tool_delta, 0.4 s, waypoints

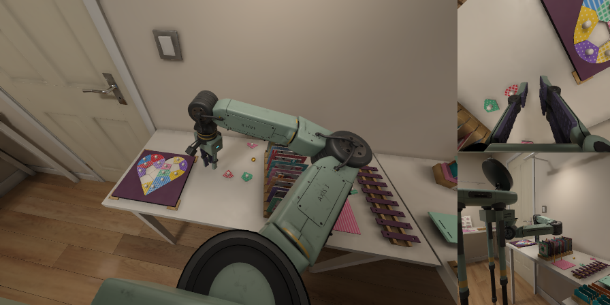R -68 470 370, 0 100 0, -73 -1 68, 22. Base. Head 10 48. Camera 538, 0 74 67, 100 0 0

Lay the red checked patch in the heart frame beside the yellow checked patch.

R463453505501500447500 B500500500
